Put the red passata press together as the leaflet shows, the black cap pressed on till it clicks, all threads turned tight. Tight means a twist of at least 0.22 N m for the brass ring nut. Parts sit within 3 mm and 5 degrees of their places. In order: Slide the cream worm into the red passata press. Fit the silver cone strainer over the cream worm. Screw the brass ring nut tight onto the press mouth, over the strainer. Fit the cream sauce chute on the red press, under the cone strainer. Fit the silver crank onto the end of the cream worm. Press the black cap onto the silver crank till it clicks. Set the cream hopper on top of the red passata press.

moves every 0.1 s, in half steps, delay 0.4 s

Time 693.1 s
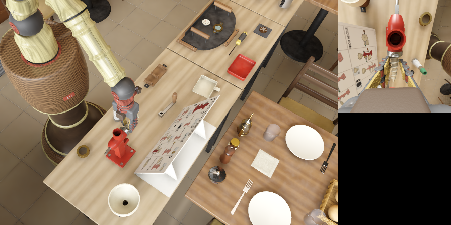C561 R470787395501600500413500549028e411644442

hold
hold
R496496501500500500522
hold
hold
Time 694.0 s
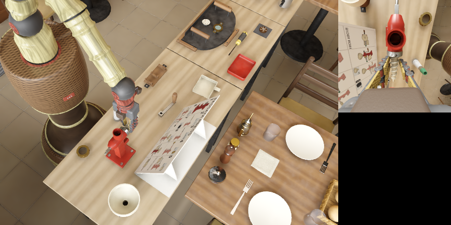C561 R470787395500600500413500549031e411644442

hold
R496480498
R492460495
R493440497501498497500
R492432503503498498510
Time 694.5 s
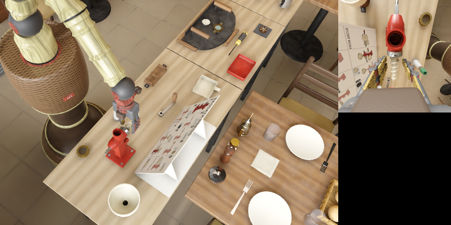C561 R470786395500600500413500549050e411644442

R483446511511498495500
R467474522521496491500
R441506538536492486500
R423532550550490477500
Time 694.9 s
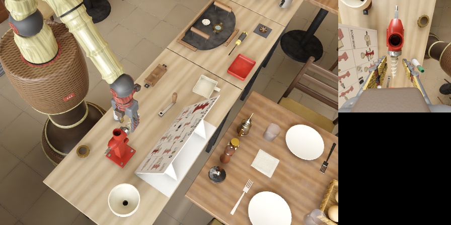C561 R469779394501600501412501548050e408640444

R419558541560488471500
R427578526564488466500
R442594509565490465500
R453602502562490464500
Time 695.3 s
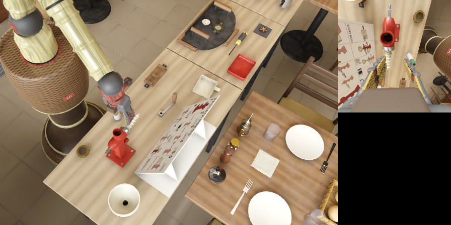C561 R462774399507598516411499545058e401637444

R466594510551492469500
R479576526537496476500
R493546533520498487500
R504522531508500495500
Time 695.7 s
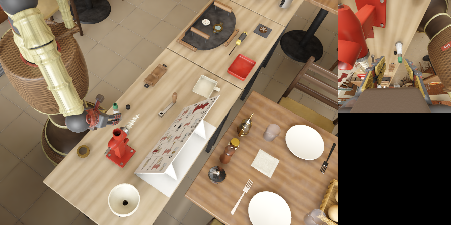C561 R447789405526577558407503537060e398653420

R506508520502500499500
R502504511
R501502502500500500500
hold
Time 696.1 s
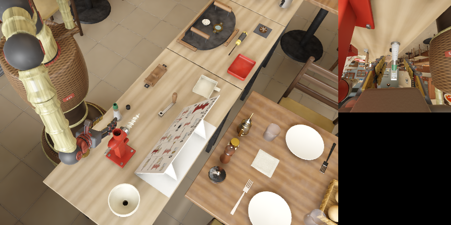C561 R443806409534551579407509535060e399678400

hold
hold
hold
hold
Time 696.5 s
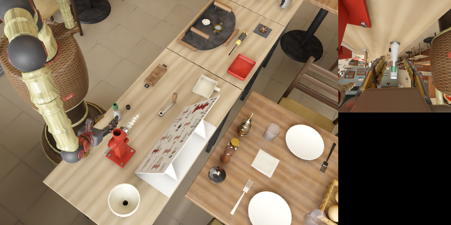C561 R444808411535550579407510535060e400680399

R499496503
R501498504
hold
hold
hold
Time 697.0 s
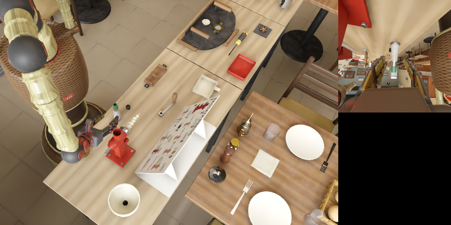C561 R444808411535550579407510535060e400680399

R502502511
R508510523
R516520542
R522528555
R521528553
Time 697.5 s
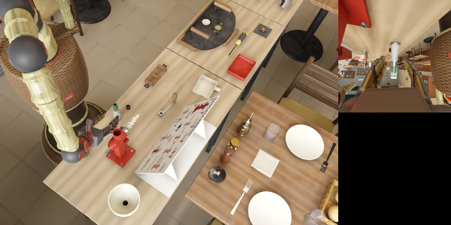C561 R444808412535550579407510535060e400680399

R517522544498500501500
R511516531
R505510523
R502504511
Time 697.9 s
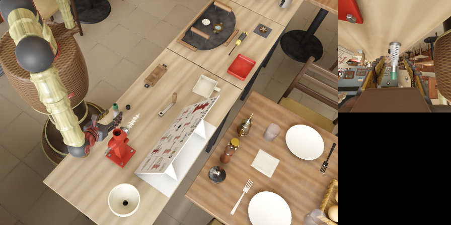C561 R448814421534550580407509534060e404682401

hold
Re494516513
R498496501500500500460
R497496502500500500460
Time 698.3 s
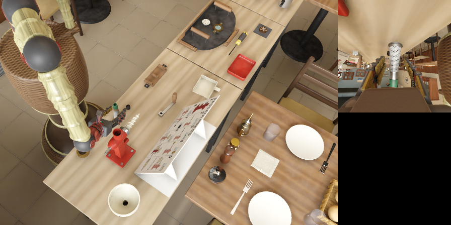C561 R451817427534551579406509534060e408684403

R497498502500500500460
hold
hold
R498496501500500500462
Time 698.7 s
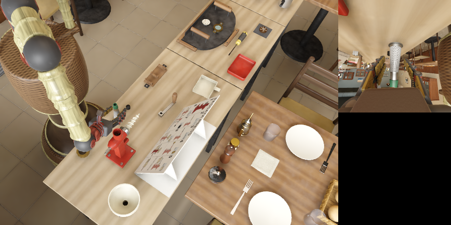C561 R451817427534550579407509534060e408685404

Re498512504
hold
hold
hold
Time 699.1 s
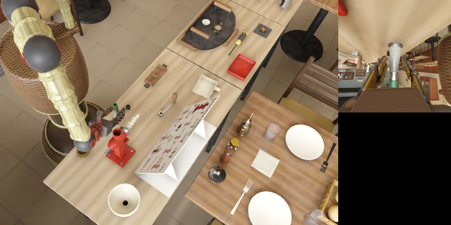C561 R451818427534550579407509534045e408685404

R498496501
R498490501
R498478501
R497462499
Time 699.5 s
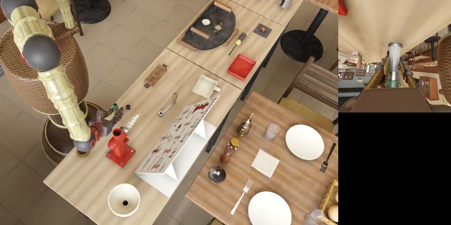C561 R451817427534550579407509534028e408685405

R497452499
R498458501
R498472501502500499500
R498486501
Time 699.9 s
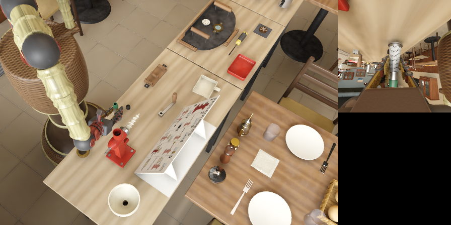C561 R451815427534551579407509535028e407683405

hold
hold
hold
R501486504497500502500
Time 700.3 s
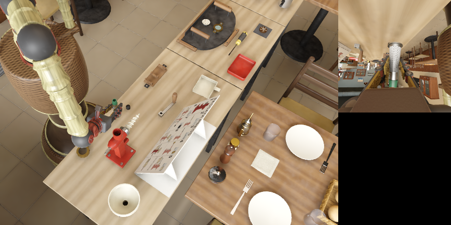C561 R451808427534550579407509535028e406677408

R508472505491498508500
R526460507477494520500
R546452513466492532500
R559448517455490541500
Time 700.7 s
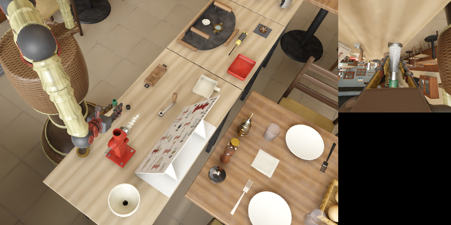C561 R451807427534550579407509535028e406677408

R563448516449490546500
R565452515444492546500
R567458511443494544500
R570470512442494540500
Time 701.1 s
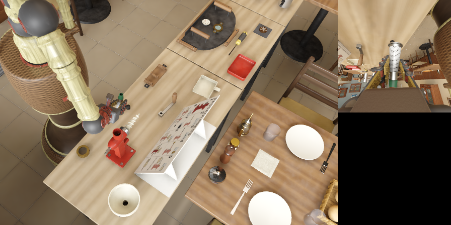C561 R458799429520570569405498530028e409663420

R571480513441494538500
R574492514440494539500
R574500511440496537500
R562506503451496527500
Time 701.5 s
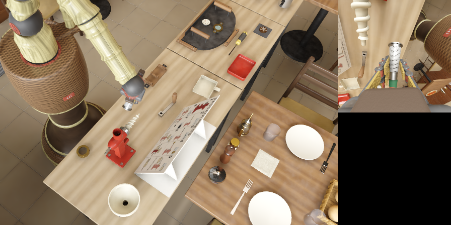C561 R473790432488593534407477530028e419649444

R540508488463496520500
R502504463469496515500
R470500443473498513500
R455498434484498508500
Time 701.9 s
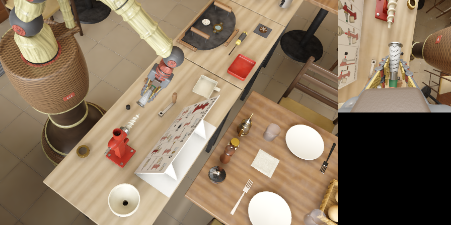C561 R491789435461592492414467539028e437655460

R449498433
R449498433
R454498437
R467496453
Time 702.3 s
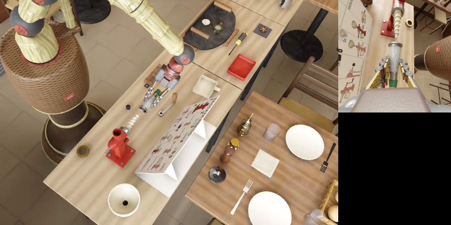C561 R491790426452583472417467544028e445663464

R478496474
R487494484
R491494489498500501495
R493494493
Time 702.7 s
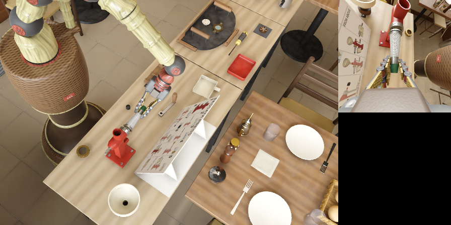C561 R481790412452583471417467544022e441661457

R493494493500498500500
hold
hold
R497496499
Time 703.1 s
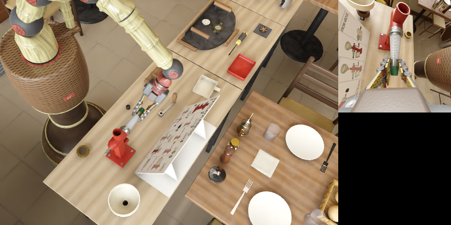C561 R480790410451582471417467545022e440661455

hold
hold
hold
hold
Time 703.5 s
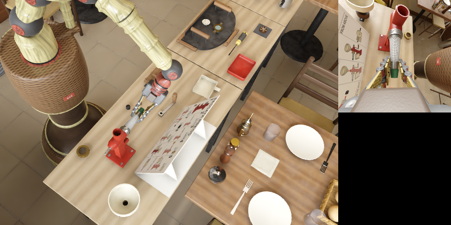C561 R479790408451582471417466545023e440661454

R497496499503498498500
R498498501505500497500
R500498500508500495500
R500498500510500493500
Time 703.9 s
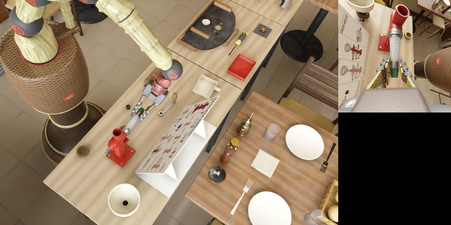C561 R479790409451582471418466546023e440661454

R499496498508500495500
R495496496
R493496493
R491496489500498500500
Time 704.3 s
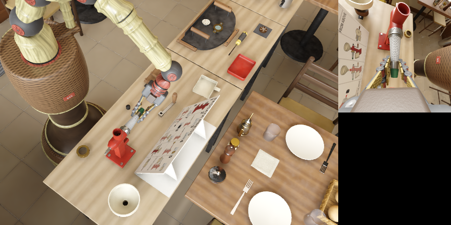C561 R479790409452584475418466545023e439661453

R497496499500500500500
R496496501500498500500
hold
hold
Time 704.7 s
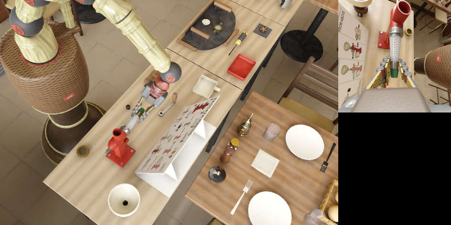C561 R479790408453586478417467545023e438660452

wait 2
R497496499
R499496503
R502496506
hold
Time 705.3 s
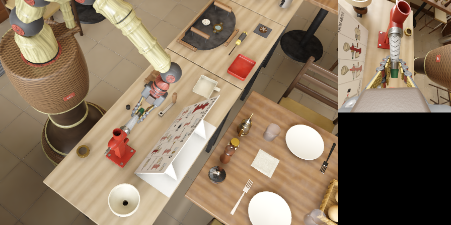C561 R479790408453585478418466546023e438660452

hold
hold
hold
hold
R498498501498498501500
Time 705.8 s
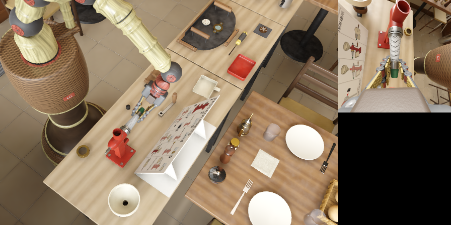C561 R479790409453585478418466546023e439661453

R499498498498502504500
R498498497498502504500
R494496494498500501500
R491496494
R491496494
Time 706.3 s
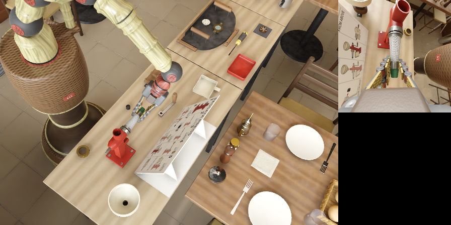C561 R479790409452585477418466546023e439661453

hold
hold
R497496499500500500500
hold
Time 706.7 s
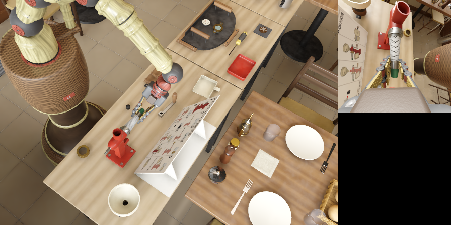C561 R479790408451584477419466548023e440662452

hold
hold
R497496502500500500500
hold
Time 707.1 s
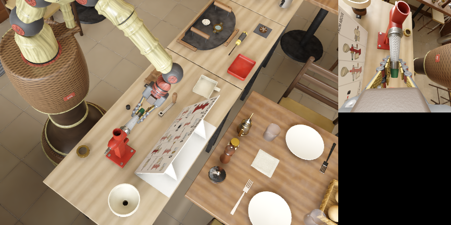C561 R479790408451584478419466548023e440662452

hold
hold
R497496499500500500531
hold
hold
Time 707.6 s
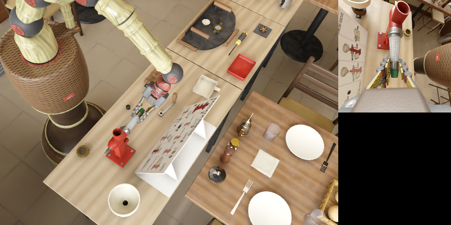C561 R479790408451584478419466548023e440662452

hold
hold
hold
hold
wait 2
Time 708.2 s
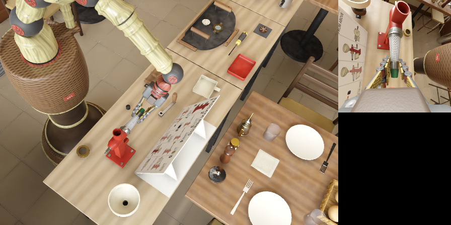C561 R479790408451584478419465548025e440662452

hold
hold
hold
hold
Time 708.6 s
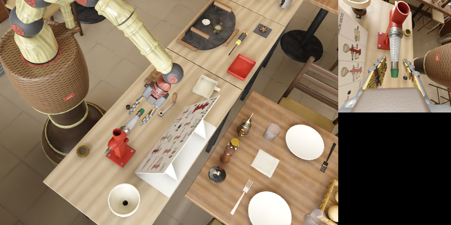C561 R479790408451584478419465548054e440662452

hold
R496496501500498500500
R494496499
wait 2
R498496501
R502484503
R509470506
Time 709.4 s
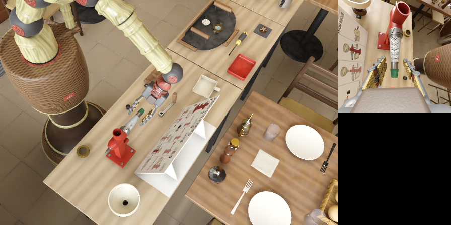C561 R479790408451584477419465547054e440662452

R521452510500498500500
R525440512503494501526
R508438505510484501500
R481446493519472500500
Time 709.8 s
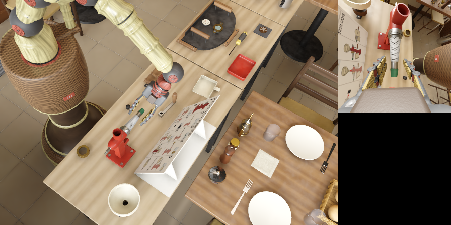C561 R480788408451584477419465547054e439661452

R444458479531454499500
R411468470539438501500
R394486466542426499500
R394504466544418498500
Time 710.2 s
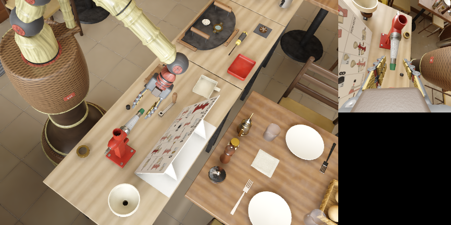C561 R483777410453585477415463538054e437657455

R402522466541414497500
R410530465538414496500
R417536464533414495500
R421538463529416493500
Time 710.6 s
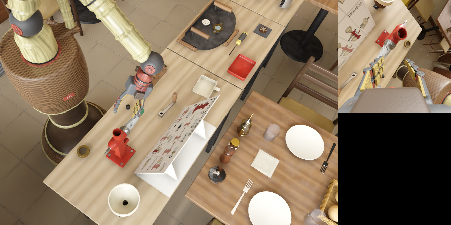C561 R464773403464591482410461482072e420643454

R424540464524418494500
R427540464521422491500
R430542467518424491500
R430542467515426490500
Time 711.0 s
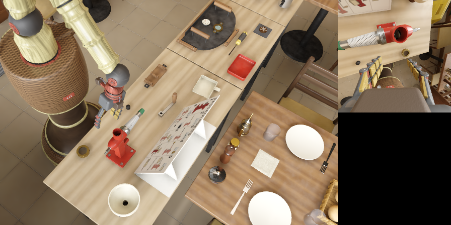C561 R445780395477597489441477423080e406638449

R433546467512428490500
R436548468510432489500
R444552472508440490500
R454552477506448491500
